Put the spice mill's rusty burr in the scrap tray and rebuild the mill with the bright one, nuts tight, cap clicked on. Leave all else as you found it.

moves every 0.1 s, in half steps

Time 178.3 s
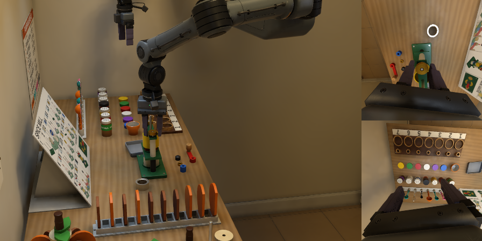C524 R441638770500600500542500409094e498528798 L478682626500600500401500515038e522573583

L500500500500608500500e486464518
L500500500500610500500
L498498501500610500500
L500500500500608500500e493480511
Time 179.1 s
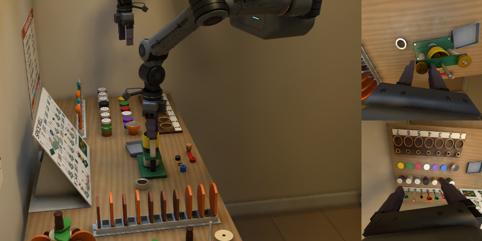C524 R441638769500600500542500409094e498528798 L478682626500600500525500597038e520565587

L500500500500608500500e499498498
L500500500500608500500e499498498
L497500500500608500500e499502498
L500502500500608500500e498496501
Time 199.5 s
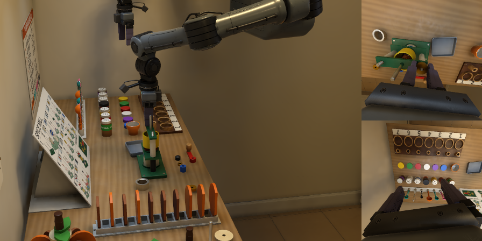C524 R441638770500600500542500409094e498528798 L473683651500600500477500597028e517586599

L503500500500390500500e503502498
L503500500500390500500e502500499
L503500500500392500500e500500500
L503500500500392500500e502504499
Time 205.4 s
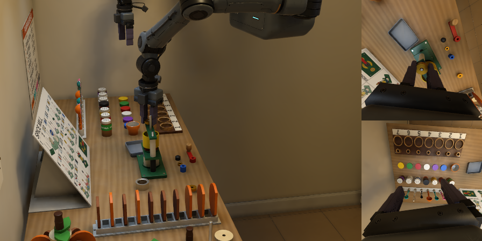C524 R441638770500600500542500409094e498528798 L473683651500600500589500454029e512565608

L500500500500408500500
L502500499500392500500
L502500499500392500500
L502500499500390500500
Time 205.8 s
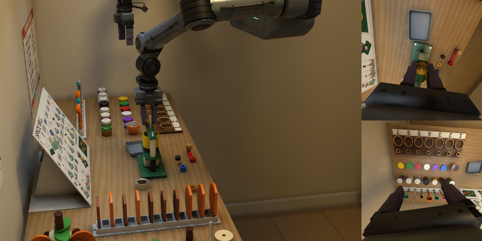C524 R441638770500600500542500409094e498528798 L473682651500600500597500523029e513572604

L502500499500392500500
L502500499501392502500
L502500499501392502500
L502500499502390499500
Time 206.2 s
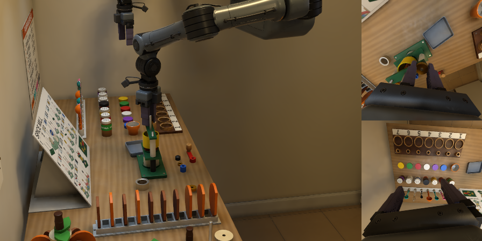C524 R441638770500600500542500409094e498528798 L473682651499600500539500592029e515580601

L502500499502390499500
L502500499500392500500
L502500499500392500500
L502500499502392499500e503510498
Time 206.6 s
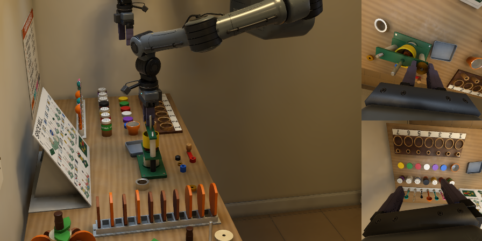C524 R441638770500600500542500409094e498528798 L473682651500600500457500590029e517587599

L503500500502392499500e500492497
L503500500500392500500e500498500
L503500500500392500500e500500500
L503500500500390500500e500500500
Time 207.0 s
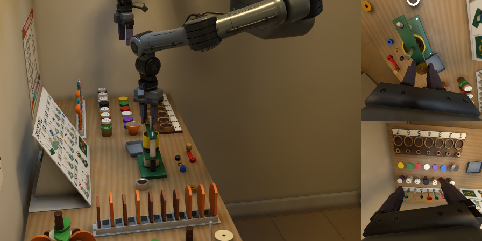C524 R441638770500600500542500409094e498528798 L473682651500600499404500529029e517587599

L503500500501390502500e500500497
L503500500501392502500e500498497
L503500500501392502500e500500497
L501500502500392500500e500498500
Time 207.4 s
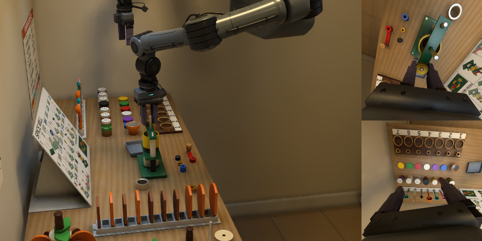C524 R441638770500600500542500409094e498528798 L473682651500600500409499458029e517587599

L501500502502392499500e500500500
L501500502501392502500e502500496
L500500500500392500500e500498500
L500500500502390499500e500502500
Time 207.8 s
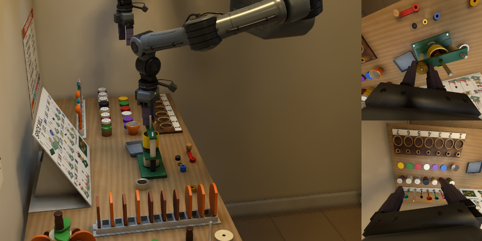C524 R441638770500600500542500409094e498528798 L473682651500600500480500402028e517587599

L500500500500398500510
L500500500500438500500
L500500500501478502500
hold
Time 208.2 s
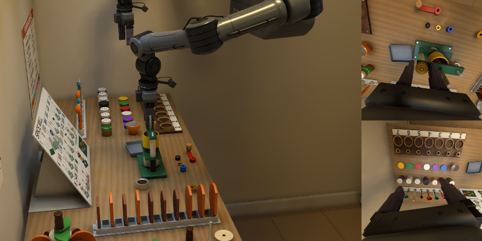C524 R441638770500600500542500409094e498528798 L473682651499600500519500402038e518589599

hold
hold
L501500502499548498500
L500500500499594498500e492470503
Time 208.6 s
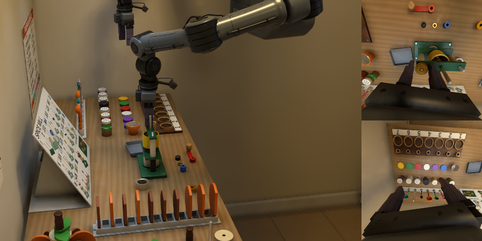C524 R441638769500600500542500409094e498528798 L473682651500600499504500400038e518588599

L500498500500608500500
L502498499500608500500
L500500500500608500500e489466509
L498500501500608500500
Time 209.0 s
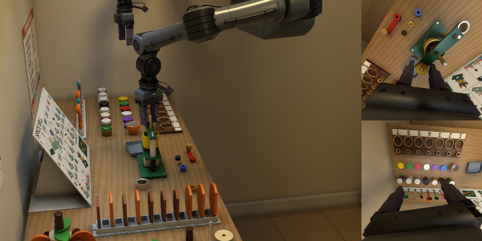C524 R441638770500600500542500409094e498528798 L473682651499600500422499438038e515581600

L500500500500608500500
L500500500500608500500
L500500500500608500500e489460519
L500500500500608500500
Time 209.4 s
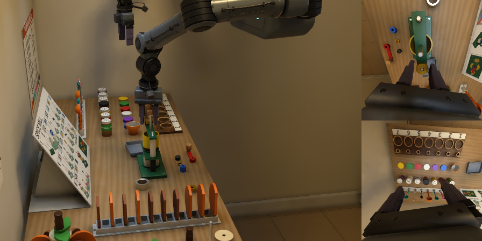C524 R441638769500600500542500409094e498528798 L473682651500600500400500505038e514573603

L500498500500608500500
L500500500500608500500
L500500500498608501500e495480514
L500500500498608501500e496494505
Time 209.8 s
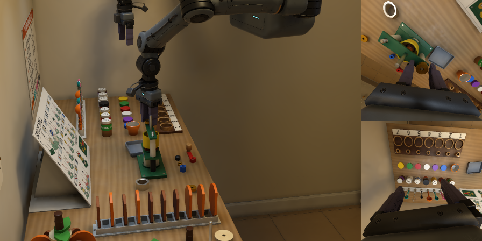C524 R441638770500600500542500409094e497528798 L473682651500600500445500584038e512567607

L500500500500608500500e499502498
L502500499500608500500e500500497
L500498500500608500500e500498500
Re500500500 L500500500500608500500e500502500
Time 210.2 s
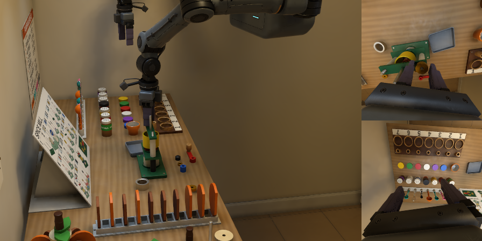C524 R441638770500600500542500409094e497528798 L473682651500600500525500597038e512567607

L500502500500608500500e500502500
L500500500500610500500e498498501
L498500501500610500500e498496504
L500500500500608500500e498498501
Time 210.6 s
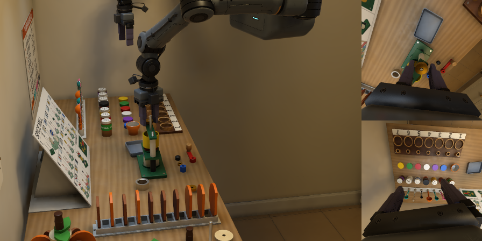C524 R441638769500600500542500409094e498528798 L473682651500600500589500546038e512567607

Re500496500 L500498500500608500500e502504496
L500500500500608500500e499508496
L500500500500608500500e498494504
L500500500500602500500
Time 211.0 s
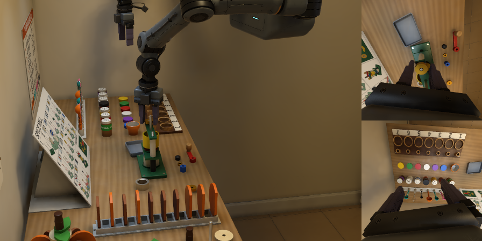C524 R441638769500600500542500409094e498528798 L473682651500600500594500466038e512567607

L500500500498562501500
L500500500500520500500
hold
L499500498500500500461
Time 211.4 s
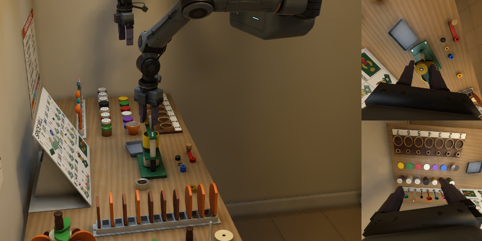C524 R441638770500600500542500409094e498528798 L473682651500600500586500450038e512564609

hold
hold
hold
hold
hold
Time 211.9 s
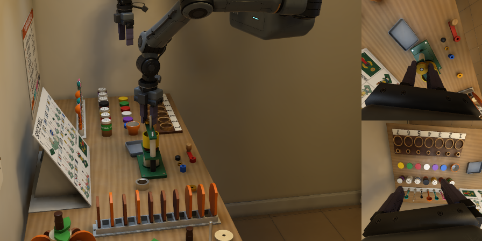C524 R441638770500600500542500409094e498528798 L473682651500600500586500450029e512564609

hold
hold
L502500499500454500500
L502500499500408500500
L500500500500392500500
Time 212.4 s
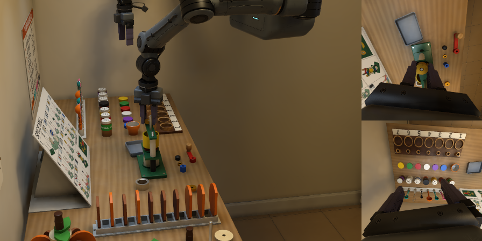C524 R441638770500600500542500409094e498528798 L473682651500600500600500492029e512567607

L500500500500390500500
L502500499500390500500
L502500499500392500500
L502500499501392502500
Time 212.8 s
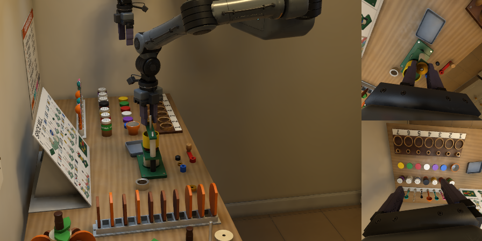C524 R441638770500600500542500409094e498528798 L473682651500600500573500569029e514575603

L502500499501392502500
L502500499500392500500
L502500499502392499500
L502500499502390499500
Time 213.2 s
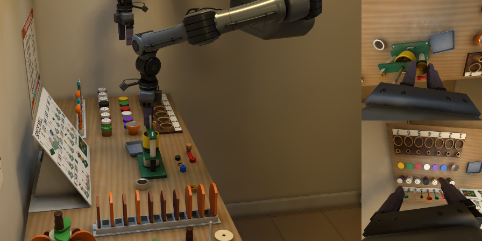C524 R441638770500600500542500409094e498528798 L473682651499600500509500600029e516583600

L502500499502390499500
L502500499502392499500e505510496
L502500499500392500500e502500499
L502500499500390500500e500498500
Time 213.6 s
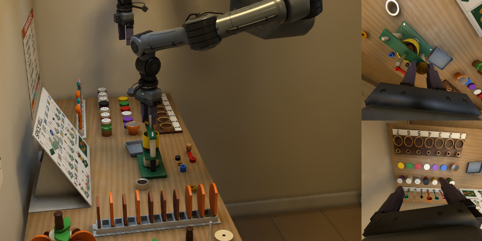C524 R441638770500600500542500409094e498528798 L473682651500600500432500573029e517587599

L502500499500390500500e502496496
L502500499500392500500e500500500
L502500499500392500500e502496496
L502500499501392502500e500502497
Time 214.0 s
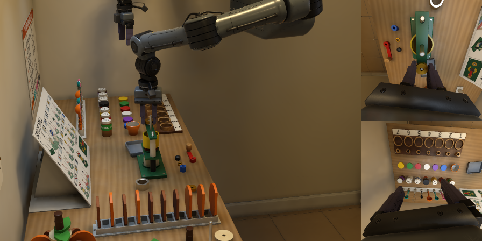C524 R441638770500600500542500409094e498528798 L473682651500600500401500488029e517586599

L502500499501392502500e500502497
L502500499500392500500e500494497
L502500499500392500500e500500500
L502500499500392500500e500500500
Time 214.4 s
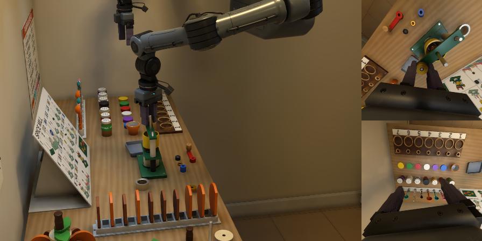C524 R441638770500600500542500409094e498528798 L473682651500600500442500419029e517586599

L502500499500390500500e500502500
L502500499500390500500e498500501
L500500500500398500510
L500500500500438500509
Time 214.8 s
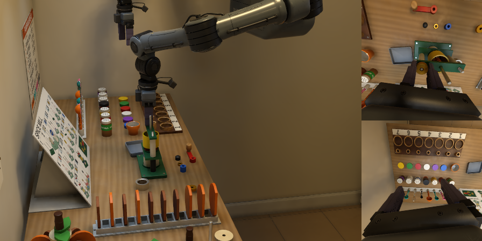C524 R441638770500600500542500409094e498528798 L473682651500600500515500401029e517587599

hold
hold
L502500499500500500500
hold
hold
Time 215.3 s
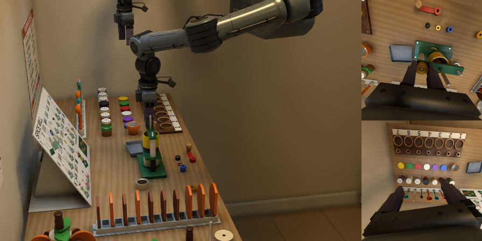C524 R441638770500600500542500409094e498528798 L473682651500600500518500402034e518588599

hold
hold
hold
L500500503500546500500
L500500503500592500500e491470505
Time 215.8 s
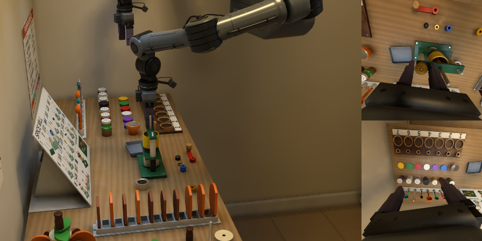C524 R441638769500600500542500409094e498528798 L473682650500600500513500401038e517587599

L500498500500608500500
L500498497500610500500
L500500500500608500500e492466506
L498500501500608500500
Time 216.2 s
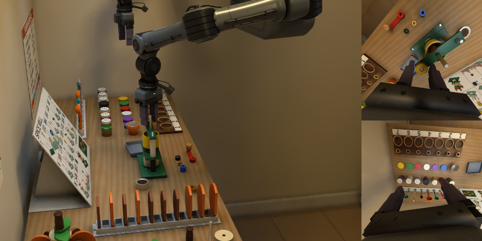C524 R441638769500600500542500409094e498528798 L473682651500600500429500430038e515580600

L500500500500608500500
L500500497500608500500e491462515
L500500500500608500500
L498498501500608500500
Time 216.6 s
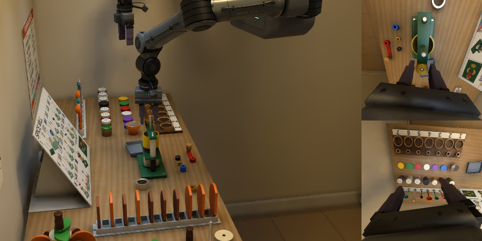C524 R441638769500600500542500409094e497528798 L473682650500600500400500495038e513572604

L500500500500608500500
L500500500500608500500
Re502500499 L500500500500608500500e498484507
Re502498499 L500500500500610500500e500496500
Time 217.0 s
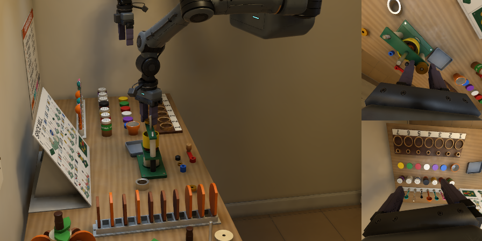C524 R441638770500600500542500409094e497528798 L473682651500600500437500578038e512567607

L502500499500608500500e500502497
L500498500500608500500e499500498
L500500500500608500500e498498501
Re500496500 L500500500500608500500e500496500
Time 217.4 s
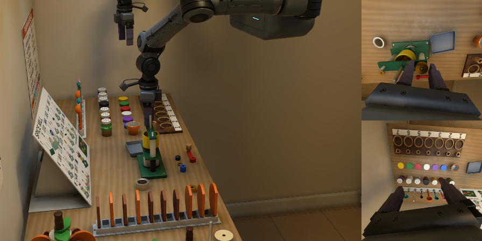C524 R441638769500600500542500409094e498528798 L473682651500600500515500599038e512567607

L499500498500608500500e500500500
L500502500500608500500e500506497
L500500500500610500500e500504497
L500500500500610500500e500500500
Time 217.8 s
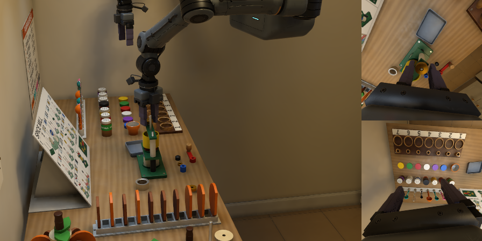C524 R441638769500600500542500409094e498528797 L473682651500600500577500564038e512567607

Re500496500 L498498501500608500500e500496500
L501500502500608500500e500500500
Re499498498 L500500500500608500500e502498499
L499500498500600500500e498496501
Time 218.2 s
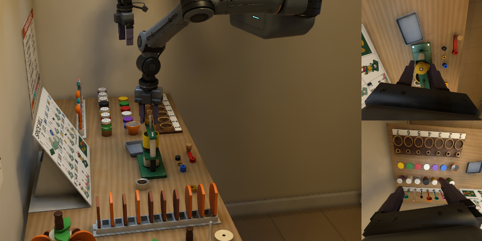C524 R441638769500600500542500409094e497527797 L473682651500600500597500476038e512567607

L500500500500562500500
L500500500500522500500
L500500500
L500500500500500500462
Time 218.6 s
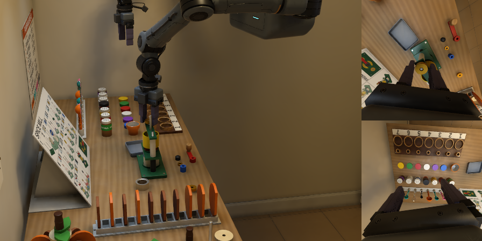C524 R441638769500600500542500409094e497527797 L473682651500600500586500450038e512566607

hold
hold
hold
hold
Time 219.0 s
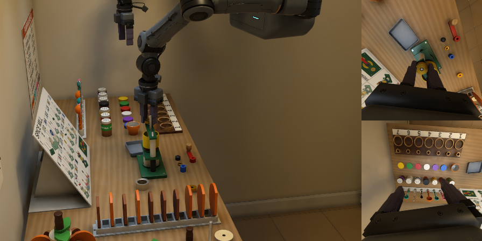C524 R441638770500600500542500409094e497527797 L473682651500600500586500449028e512566607

hold
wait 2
L502500499500452500500
L502500499500406500500
L502500499500394500500
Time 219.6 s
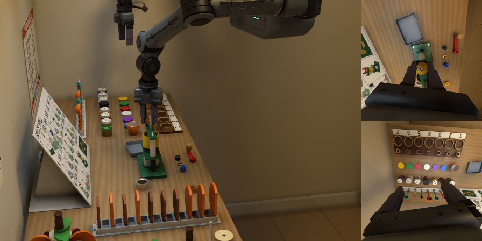C524 R441638770500600500542500409094e497527797 L473682651500600500600500493028e513569605

L502500499500392500500
L502500499500392500500
L502500499500392500500
L502500499501392502500
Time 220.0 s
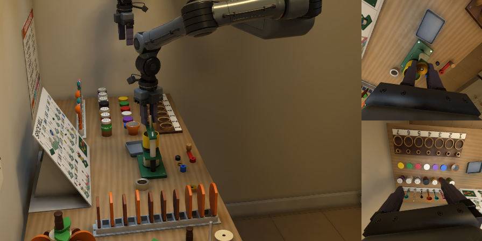C524 R441638770500600500542500409094e497527797 L473682651500600500573501569028e514577602

L502500499501390502500
L502500499502390499500
L502500499502392499500
L502500499500392500500
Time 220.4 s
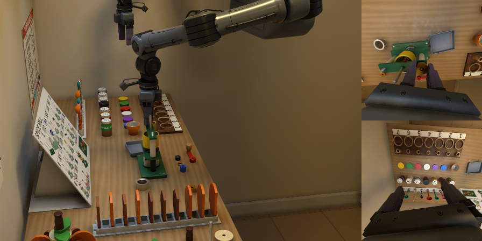C524 R441638770500600500542500409094e497527797 L473682651499600500498500600028e516584599

L502500499502392499500e503510498
L502500499502392499500e498500501
L502500499500390500500e498500501
L502500499500390500500e500496497
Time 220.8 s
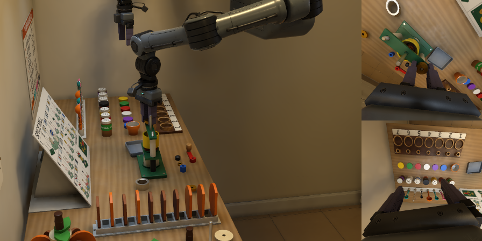C524 R441638770500600500542500409094e497527797 L473682651500600500424500565028e517586599

L502500499500392500500e500502500
L502500499500392500500e500500500
L502500499500392500500e500500500
L502500499500392500500e498498501
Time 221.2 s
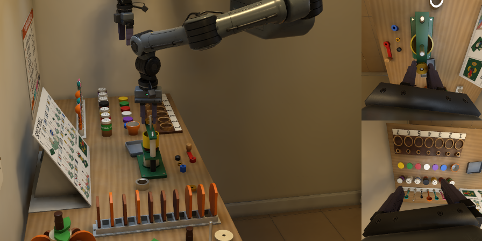C524 R441638770500600500542500409094e497527797 L473682651500600500401500488028e517586599

L502500499500392500500e500496497
L502500499500392500500e500504500
L502500499500390500500e500500500
L502500499500390500500e502502499
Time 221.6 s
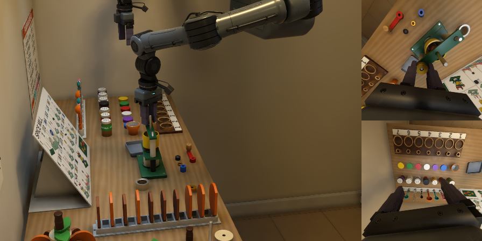C524 R441638770500600500542500409094e497527797 L473682651500600500442500418028e517586599

L502500499500392500500e500502500
L502500499500392500500
L502500499500398500510e504518499
L502500499500438500500
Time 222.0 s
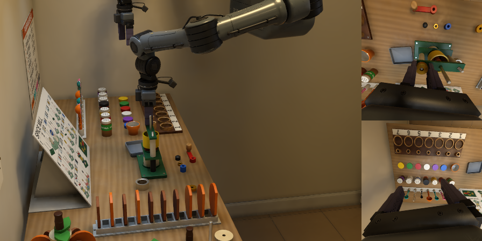C524 R441638770500600500542500409094e497527797 L473682651500600500509500400028e518588599

L502500499500478500500
hold
hold
hold
